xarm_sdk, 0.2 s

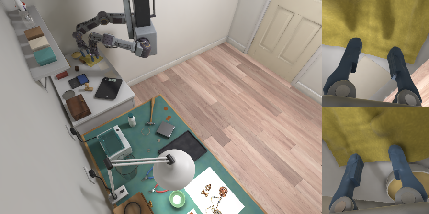R 524 -156 100, -7 7 -99, 75 66 -1, 35. L 446 -62 102, 16 -19 -97, -75 -66 0, 36. Base. Camera 214 1382 1182, -15 -57 -81, -97 26 -1
right.set_servo_cartesian([524.1, -155.5, 100.1, -179.6, -5.8, 131.4])
right.set_gripper_position(419)
left.set_servo_cartesian([446.3, -61.5, 101.8, 179.7, -14.1, -48.3])
left.set_gripper_position(421)
base.move(0.0, 0.0, 0.0)

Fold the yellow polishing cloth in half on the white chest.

right.set_servo_cartesian([523.6, -153.4, 79.1, -179.6, -5.8, 131.4])
left.set_servo_cartesian([449.2, -62.3, 80.8, 179.8, -14.2, -48.2])
left.set_gripper_position(420)
